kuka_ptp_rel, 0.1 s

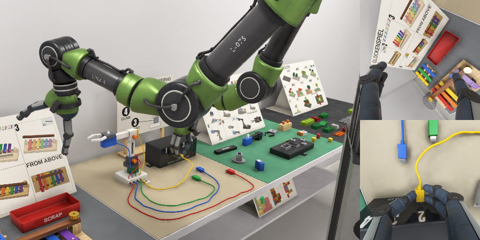R joints 20 15 61 -37 -81 -76, 491 -429 54, 5 5 -100, 43 90 7, 11, tips 0 -15 144, 12 15 147, -12 13 147. L joints -7 32 76 5 -112 8, 716 130 300, 57 -7 -82, -82 -2 -57, 126, tips 0 75 145, 12 -74 147, -12 -74 147. Torso joints 816. Base. Camera 77 1032 706, 26 -91 -32, -95 -29 5

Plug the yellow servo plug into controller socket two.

R: PTP_REL {A1 0.04, A2 0.50, A3 -0.74, A4 -0.03, A5 0.22, A6 0.11}
R: GRIP(0.2)
